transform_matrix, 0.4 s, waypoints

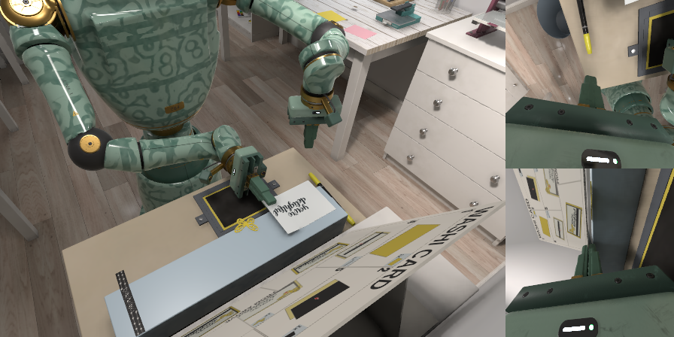R 610 29 76, 100 -1 -1, -1 -19 -98, 0. L 517 207 85, 1 0 -100, -49 -87 0, 0. Base. Camera 945 -219 616, -58 36 -73, 53 85 0
right matrix: -0.006 -0.006 1.000 0.610 -0.982 -0.190 -0.007 0.029 0.190 -0.982 -0.005 0.076; gripper: 0.000
left matrix: 0.874 -0.486 0.007 0.517 -0.486 -0.874 -0.001 0.207 0.006 -0.003 -1.000 0.085; gripper: 0.000
base: 0.000 0.000 0.000

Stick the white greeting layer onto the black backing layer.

right matrix: 0.000 -0.035 0.999 0.611 -0.969 -0.247 -0.008 0.031 0.247 -0.968 -0.034 0.090
left matrix: 0.874 -0.486 0.005 0.517 -0.486 -0.874 -0.002 0.207 0.006 0.000 -1.000 0.085
